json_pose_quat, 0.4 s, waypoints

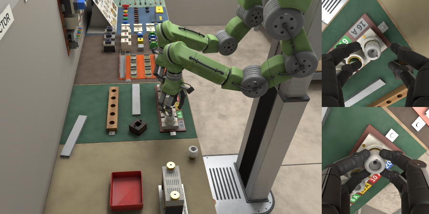R 413 -139 77, -1 0 -100, -78 -63 1, 14, tips 19 -15 146, 18 14 146, -18 15 146, -18 -16 146. L 409 125 110, 3 6 -100, 68 73 7, 47, tips 18 31 146, 18 -32 146, -18 -32 146, -18 32 146. Base. Camera 549 1083 927, -8 -76 -64, -100 8 2
{"right": {"position": [0.413, -0.139, 0.077], "rotation": [0.002, 0.903, -0.430, -0.004], "gripper": 0.014, "thumb": [0.019, -0.015, 0.146], "index": [0.018, 0.014, 0.146], "middle": [-0.018, 0.015, 0.146], "ring": [-0.018, -0.016, 0.146]}, "left": {"position": [0.409, 0.125, 0.110], "rotation": [0.001, 0.364, 0.931, 0.035], "gripper": 0.047, "thumb": [0.018, 0.031, 0.146], "index": [0.018, -0.032, 0.146], "middle": [-0.018, -0.032, 0.146], "ring": [-0.018, 0.032, 0.146]}, "base": [0.000, 0.000, 0.000]}

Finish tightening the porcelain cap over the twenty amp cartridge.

{"right": {"position": [0.412, -0.139, 0.077], "rotation": [0.001, 0.676, -0.737, -0.003], "gripper": 0.000, "thumb": [0.018, -0.009, 0.143], "index": [0.018, 0.004, 0.141], "middle": [-0.018, 0.003, 0.141], "ring": [-0.018, -0.004, 0.141]}, "left": {"position": [0.398, 0.153, 0.117], "rotation": [0.012, 0.231, 0.970, 0.074], "gripper": 0.048, "middle": [-0.018, -0.031, 0.146]}}
